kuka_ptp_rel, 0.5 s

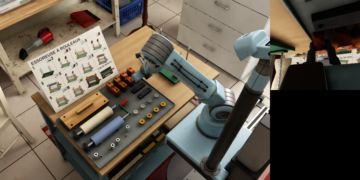R joints -40 45 -44 131 120 33 60, 534 39 44, 50 0 -87, 1 100 0, 25. Torso joints 497. Base. Camera -168 756 1168, 45 -43 -78, -69 -72 0

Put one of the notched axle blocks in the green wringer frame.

PTP_REL {A1 10.35, A2 -15.87, A3 10.88, A4 -2.92, A5 -27.37, A6 -15.76, A7 22.49}
GRIP(0.0)
